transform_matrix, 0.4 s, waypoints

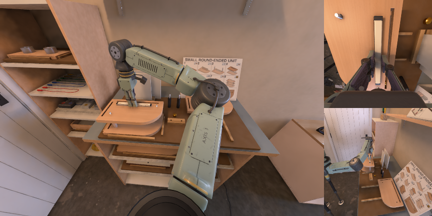R 681 198 149, 0 -1 -100, 100 0 0, 16. Base. Head 5 40. Camera 240 7 489, 76 7 -64, 9 -100 0
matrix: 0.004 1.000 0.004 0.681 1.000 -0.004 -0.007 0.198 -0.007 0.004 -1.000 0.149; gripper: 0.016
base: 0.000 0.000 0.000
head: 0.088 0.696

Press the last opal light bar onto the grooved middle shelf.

matrix: 0.004 1.000 0.005 0.681 1.000 -0.004 -0.005 0.198 -0.005 0.005 -1.000 0.137; gripper: 0.000
